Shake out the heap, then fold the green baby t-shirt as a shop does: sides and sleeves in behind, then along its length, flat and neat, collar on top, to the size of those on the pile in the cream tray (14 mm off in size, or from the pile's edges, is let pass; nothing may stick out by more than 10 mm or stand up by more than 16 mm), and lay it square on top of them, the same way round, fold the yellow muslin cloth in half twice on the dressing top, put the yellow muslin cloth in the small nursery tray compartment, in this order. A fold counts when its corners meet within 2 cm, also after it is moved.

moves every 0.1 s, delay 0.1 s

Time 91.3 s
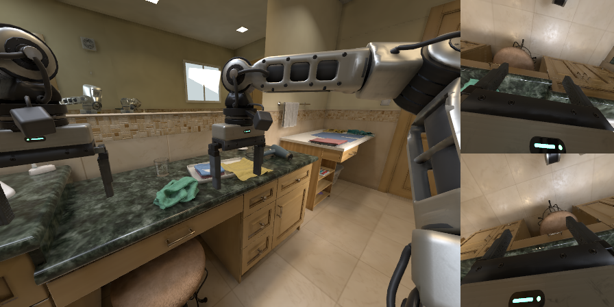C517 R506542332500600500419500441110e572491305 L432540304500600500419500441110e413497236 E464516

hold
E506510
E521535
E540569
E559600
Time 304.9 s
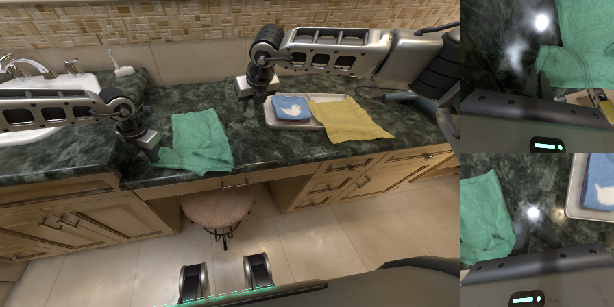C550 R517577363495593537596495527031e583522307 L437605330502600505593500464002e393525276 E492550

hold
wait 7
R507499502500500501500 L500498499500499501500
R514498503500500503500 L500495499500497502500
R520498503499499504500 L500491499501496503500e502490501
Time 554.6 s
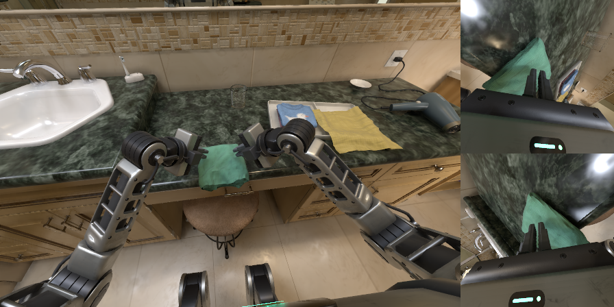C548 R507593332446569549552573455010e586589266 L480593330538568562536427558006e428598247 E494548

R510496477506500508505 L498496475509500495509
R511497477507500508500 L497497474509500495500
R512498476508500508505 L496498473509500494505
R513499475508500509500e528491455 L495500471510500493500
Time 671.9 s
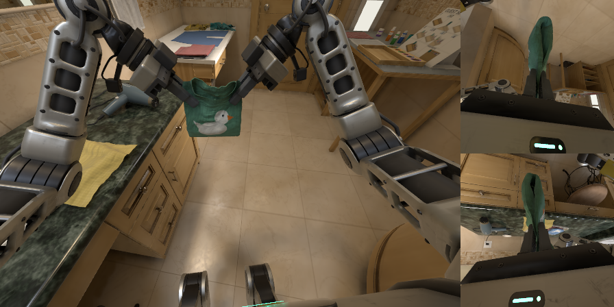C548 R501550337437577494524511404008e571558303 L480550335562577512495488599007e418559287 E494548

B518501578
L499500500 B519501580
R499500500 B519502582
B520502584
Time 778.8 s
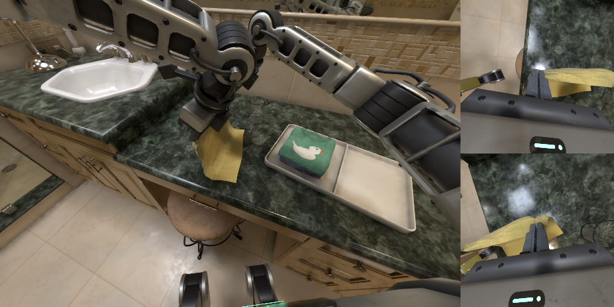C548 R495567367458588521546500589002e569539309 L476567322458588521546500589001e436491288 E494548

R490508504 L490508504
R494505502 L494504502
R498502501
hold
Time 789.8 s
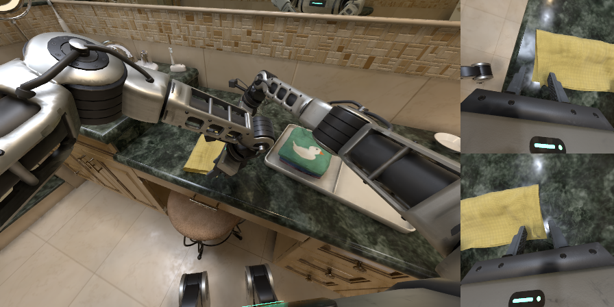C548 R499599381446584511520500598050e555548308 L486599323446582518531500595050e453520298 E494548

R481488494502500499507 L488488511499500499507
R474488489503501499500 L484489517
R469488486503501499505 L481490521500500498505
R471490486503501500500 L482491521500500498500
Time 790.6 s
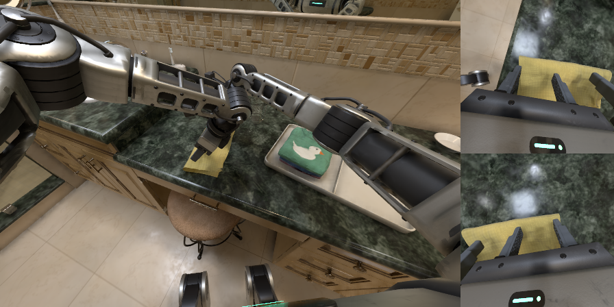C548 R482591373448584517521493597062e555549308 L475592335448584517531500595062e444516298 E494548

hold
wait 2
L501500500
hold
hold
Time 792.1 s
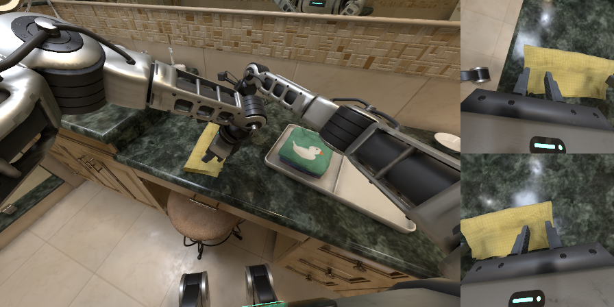C548 R493594376447584513523500597032e560549307 L484594330446582518531500595030e453518298 E494548

R515510502500502500500 L513510495500500500500
R514510502500502500496 L513512495
R513510502500502500500 L511511496
R509508501 L508509497
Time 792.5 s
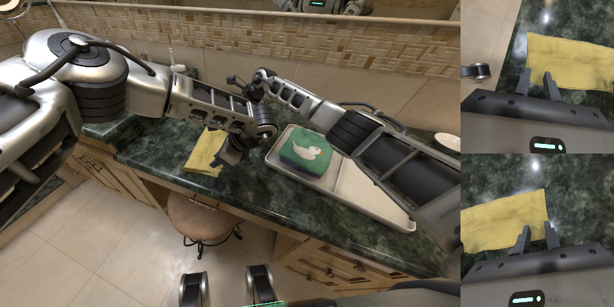C548 R499598377447584514526500597028e564552306 L489598327446582518531500595026e458522298 E494548

R505505501 L504505498
L502502499500500500497
hold
L500500500
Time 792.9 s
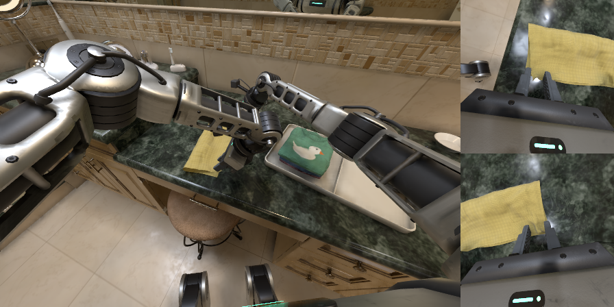C548 R501600377447584514526500597028e564552306 L491600327446582518531500595023e459523298 E494548

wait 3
R499502495498499501500 L500502501
R499505491495499501500 L500505501
R499507491494499501500 L500508501
R498507492495498501500 L500508500
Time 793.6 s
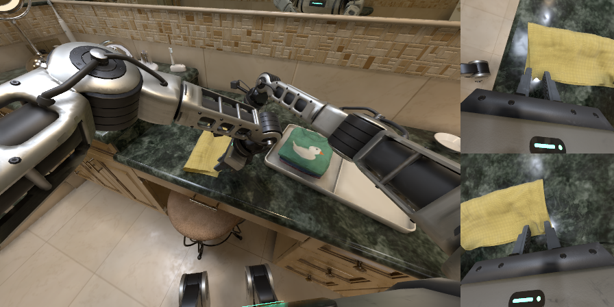C548 R501601375447584510525505597028e564553306 L491602327445582518531500595023e460524298 E494548

R499508496 L500508500
R500507499 L500508500
R501506502 L500508500
R500504503 L500506500500500500497e499508501
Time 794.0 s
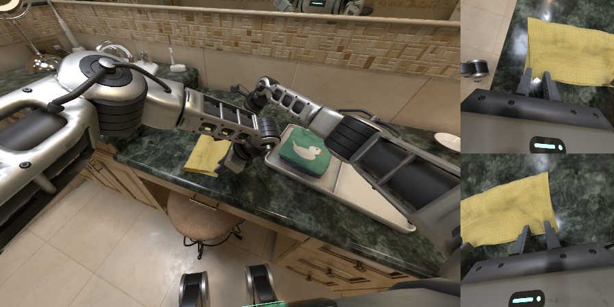C548 R500604374446584506524508597028e562554306 L491605327446582518531500595023e460527298 E494548

R500503503
R500502502 L500501500500500500491
R501502502
R500501502 L500500500500500500494
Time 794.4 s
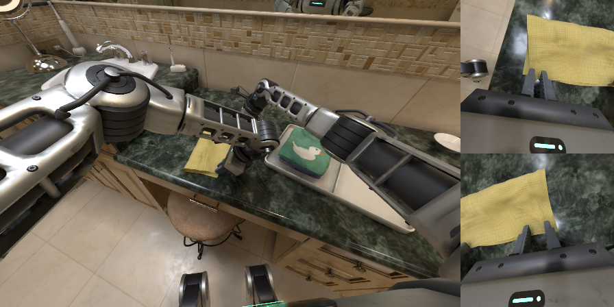C548 R501606375446584506524508597028e561554306 L491607327445582518531500595012e460529298 E494548

R500501502
L500500500500500500505
R500501501
L500500500500500500495
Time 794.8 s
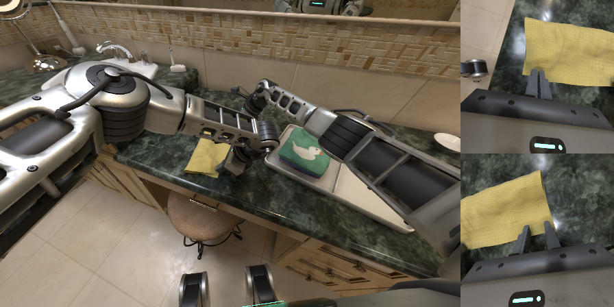C548 R501606375446584506524508597028e560553306 L491607327445582518531500595004e460529298 E494548

hold
hold
hold
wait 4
Re502505501 L500498500
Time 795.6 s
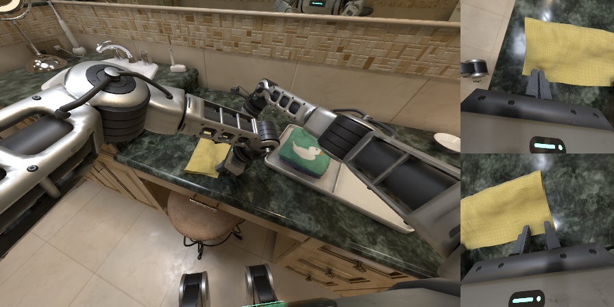C548 R501606375446584506524508597028e560553306 L491607327445582518531500595001e460528298 E494548

L500496500
L499494500
L498494501
R500501500 L496498500
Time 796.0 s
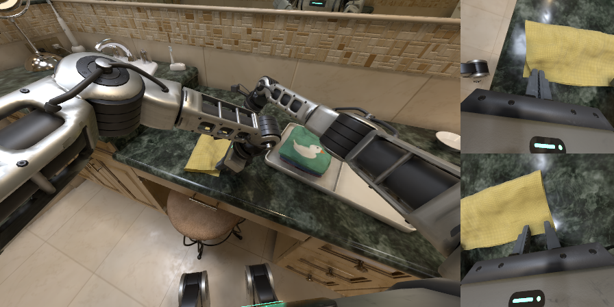C548 R501605376446584507524508597028e560553306 L491603327445582518531500595001e459526298 E494548

L495500500
L495501500
L496501500
L497503500
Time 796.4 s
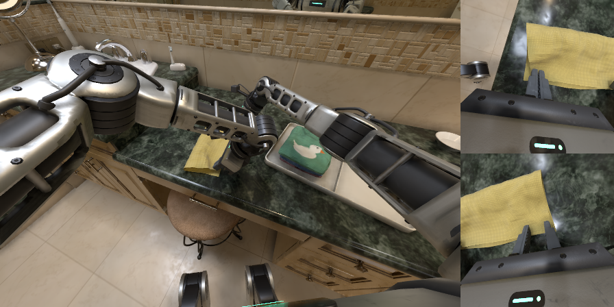C548 R501605376446584507524508597028e560553306 L489603327445582518531500595001e457525298 E494548

L498504500
L499505500
L500505500500500500510
L500504500500500500505
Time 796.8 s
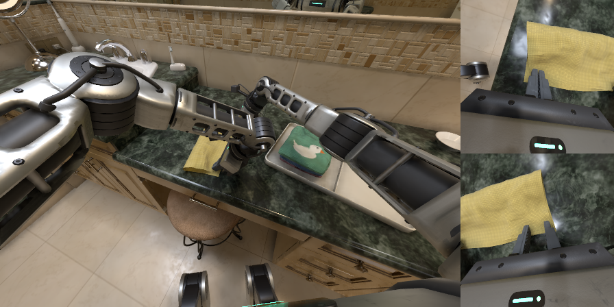C548 R501605376446584507524508597028e560553306 L488605327445582518531500595011e457527298 E494548

L500502499501500499497
L499501498
L499501498501501499506
L499501498502501500500
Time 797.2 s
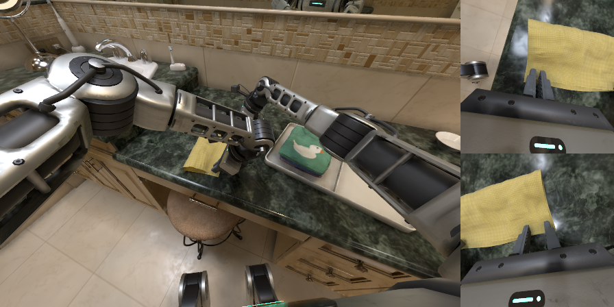C548 R501605376446584507524508597028e560553306 L488605326446582519532499595012e456526298 E494548

L499501498502501500503
L500500497
L499500498501500499504
L499501498
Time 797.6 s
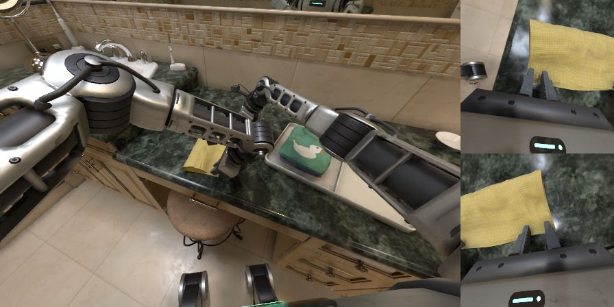C548 R501605376446584507524508597028e560553306 L487605325447582522532496594019e455525299 E494548

L499501498500500500503
L500500498500500500500
hold
L499500499
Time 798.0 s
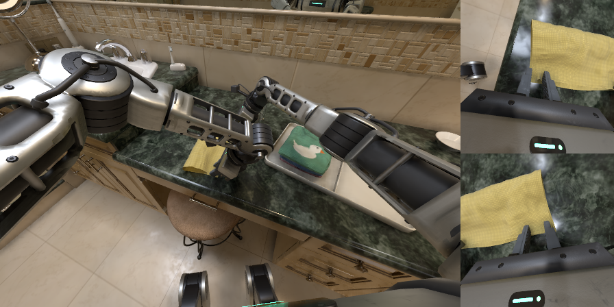C548 R501605376446584506524508597028e560553306 L487605325447582522533495594022e455525299 E494548

hold
hold
hold
L500497500498500501500
L500494499496499501500
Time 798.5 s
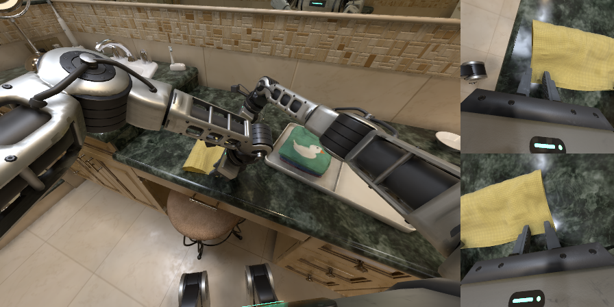C548 R501605376446584506524508597028e560553306 L487605324447582521532497595022e455525299 E494548

L500493499495498501500
L500494499495498502500
L499496496495499502500
L499499492496499502500
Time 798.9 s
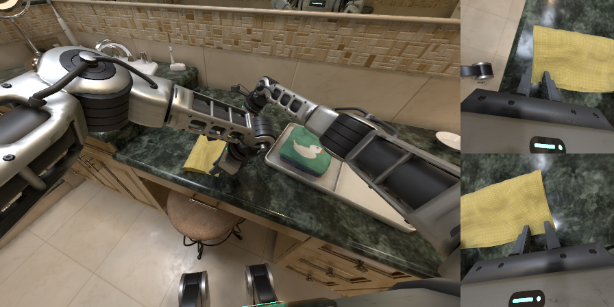C548 R501605376446584507524508597028e560553306 L487602323444582514530504595022e455525298 E494548

L499502493498499501500
L500504494
L499505496
L499506497
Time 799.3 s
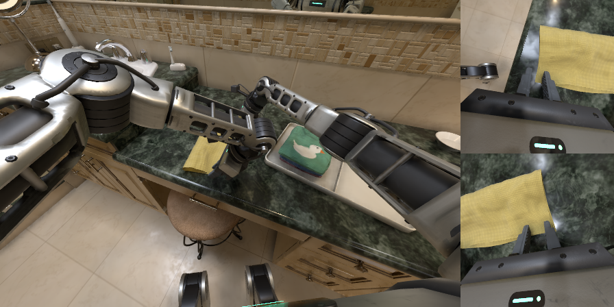C548 R501605376446584507524508597028e560553306 L487603321444582512529506595022e455526299 E494548

L499505497
L500504497
L500503497
L500502498
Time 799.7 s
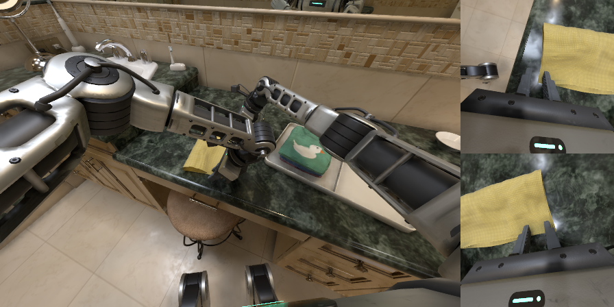C548 R501605376446584507524508597028e560553306 L486605320444582512529506595022e455526299 E494548

L499501499499500500500
hold
hold
hold
R500496500 L500497499500500500500
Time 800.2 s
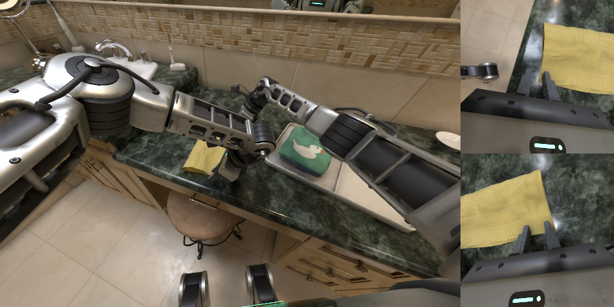C548 R501605376446584506524508597028e560553306 L486605319444582512529506595022e455526299 E494548

R500491500 L499492499500500500504
R500487500 L499487500501500500500
R499486500500500501506 L498486500501500499508
R495486500501500500500 L497486505502500499500
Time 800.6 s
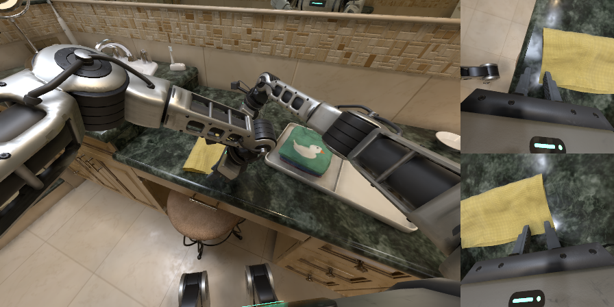C548 R501600375445584506524508597034e562551307 L486600319444582513530505595034e453523299 E494548

R490487500503500499513 L495487511502501499513
R483488498505500499500 L492488517502501499500
R480489498506500499509 L489489521502501498509
R480490498506500499500 L490490521
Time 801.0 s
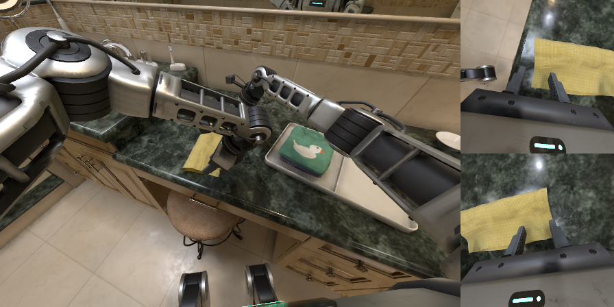C548 R495595375447584512524502597056e562550307 L483595325446583516531502595056e449519299 E494548

R483491499505500499500 L492492517501500499500
R490495499 L496496509501500499500
L498499503
hold
